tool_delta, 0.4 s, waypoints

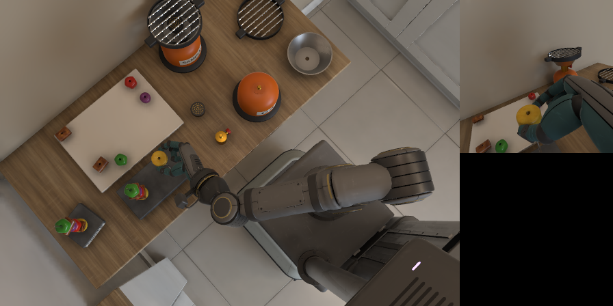R -151 887 133, -82 57 5, 7 0 100, 18, tips 13 18 104, 12 59 105, 6 38 53. Base. Camera 1084, 0 99 16, 100 0 0

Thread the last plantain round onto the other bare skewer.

R448500535500500500485t501511498i502489498m500500500 B500500500
